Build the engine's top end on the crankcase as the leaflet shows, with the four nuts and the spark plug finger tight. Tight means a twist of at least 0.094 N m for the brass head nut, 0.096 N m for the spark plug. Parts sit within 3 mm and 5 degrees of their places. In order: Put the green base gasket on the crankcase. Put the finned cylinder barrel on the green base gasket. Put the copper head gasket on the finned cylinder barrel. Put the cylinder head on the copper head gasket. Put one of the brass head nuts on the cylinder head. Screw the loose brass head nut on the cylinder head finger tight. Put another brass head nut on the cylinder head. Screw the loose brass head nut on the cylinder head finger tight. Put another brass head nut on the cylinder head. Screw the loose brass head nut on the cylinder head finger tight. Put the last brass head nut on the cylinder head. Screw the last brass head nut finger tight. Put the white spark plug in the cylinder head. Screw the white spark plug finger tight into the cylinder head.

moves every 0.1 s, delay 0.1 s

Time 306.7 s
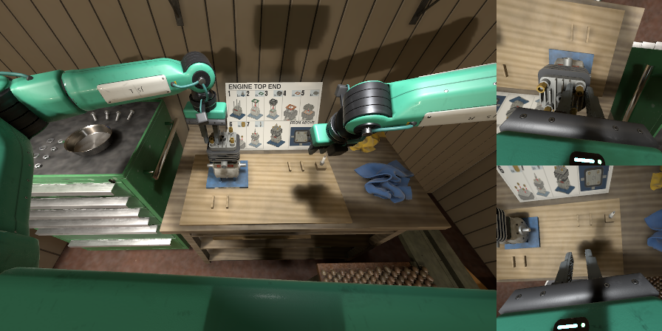C550 R551597343496591541599499513023e634514288 L473605359500600499400500506023e387549323 E502550

R507508507497500500500e503513505 L500491499500498500500
R514516514494501499500e507523508 L499484499500491500500
R520523520492502499500 L497479498498482500500
R524528526491502499500 L491478496497470499500
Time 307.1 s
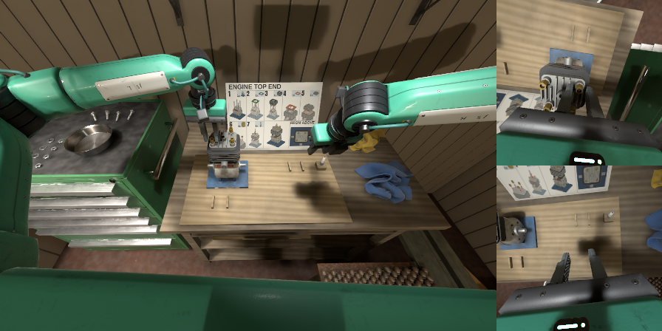C550 R554601347497593537599499513034e636519290 L473602359500600498400500500023e387547323 E502550

R527531529490502499500 L485481495496461498500e488492491
R528533531489502499500e500530515 L476487493495454498500e479494485
R528533531489502499500e498533517 L470493492495451497500e472498479
R529534531489502499500e493527518 L466497492495449495500e467503474
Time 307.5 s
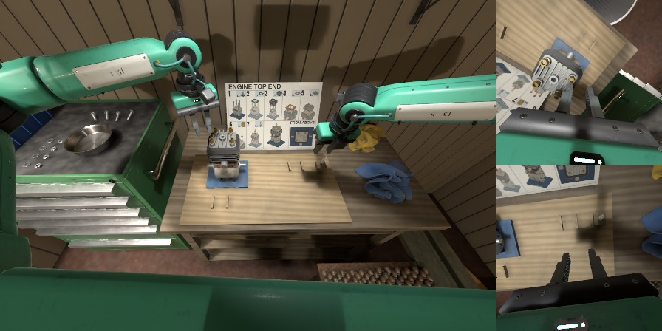C550 R564614359499598522600499510034e637528295 L467594357504600494414500449023e381543318 E502550

R528532530490502499500 L465498492496449494500e465505470
R525529527491502499500 L464499493497449494500e465506467
R521524523492501499500 L465499493499449494500e466506464
R516517516495501499500 L465499494500449494500e468506462
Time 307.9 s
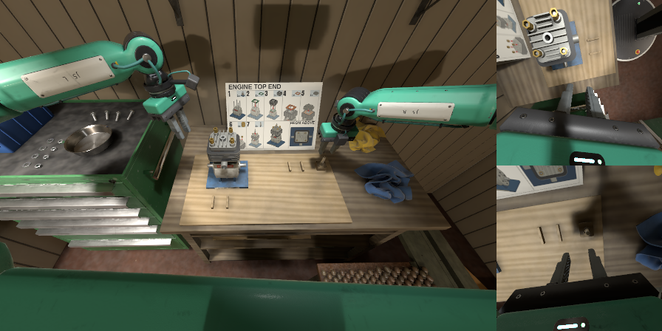C550 R576629372500600506600499507034e633538302 L452593355516599495471499404023e366545305 E502550

R510510510497501500500 L465499495501449494500e471504461
R505504504 L464501495502449494500
L464502495503449494500
L463504496504449495500
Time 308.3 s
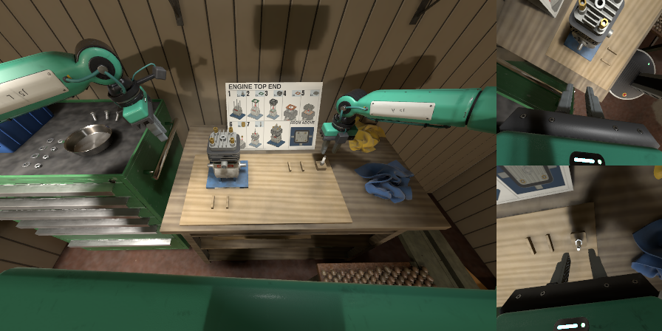C550 R581634377500600500600500506034e630542306 L437593353522597511544500410023e353547288 E502550

L463506496505449496500
L462507496505449497500
L462507495506450498500
L465506495505454499500e494503484
